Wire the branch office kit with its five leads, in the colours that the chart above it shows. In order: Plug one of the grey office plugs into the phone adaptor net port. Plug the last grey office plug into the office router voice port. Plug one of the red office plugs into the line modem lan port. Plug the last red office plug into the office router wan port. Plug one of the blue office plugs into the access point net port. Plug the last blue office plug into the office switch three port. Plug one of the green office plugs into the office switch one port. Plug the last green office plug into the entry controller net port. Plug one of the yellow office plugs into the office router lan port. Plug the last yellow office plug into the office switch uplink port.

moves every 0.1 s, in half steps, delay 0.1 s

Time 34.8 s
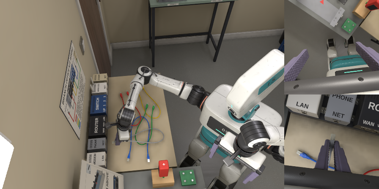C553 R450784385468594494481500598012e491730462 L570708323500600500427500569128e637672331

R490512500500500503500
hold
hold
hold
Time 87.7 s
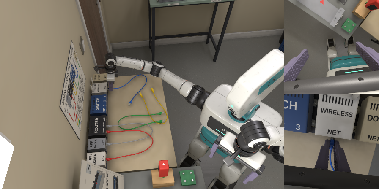C553 R434786484485599498492500600012e511752494 L570708323500600500427500569128e637672331

R484500498500502500500
R474500498
R470502497500500510500
R471504498499500517500
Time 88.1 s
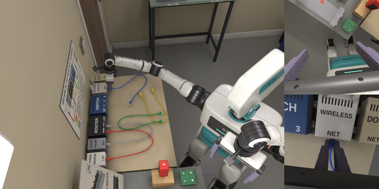C553 R433786484487599499492501600012e510750493 L570708323500600500427500569128e637672331

R476502499500500510500
R476500499501500498500
R486500499
R493500500
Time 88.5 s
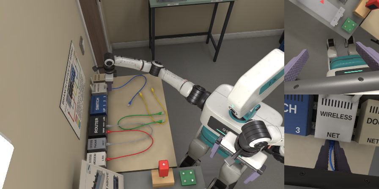C553 R433786484489599499492500600012e509749492 L570708323500600500427500569128e638672331

R497500500
R503500500499500502500
hold
hold
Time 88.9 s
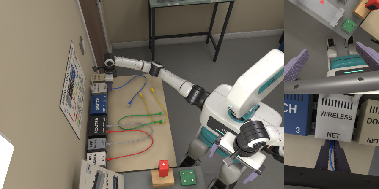C553 R433786484486599499492500600012e510751493 L570708323500600500427500569128e637672331

hold
R500500500
R500500500500500500510
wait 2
R500500500
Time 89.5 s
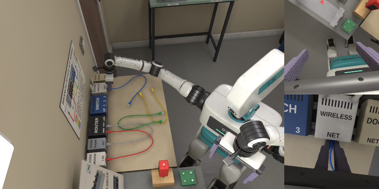C553 R433786484486599499492500600022e510751493 L570708323500600500427500569128e637672331

hold
R503492500
R507486500
hold
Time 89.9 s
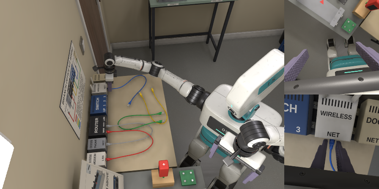C553 R433784484486599499492500600022e510751493 L570708323500600500427500569128e637672331

R502498501
hold
hold
R500498500
R500492500e497496498 L500492500e499492504
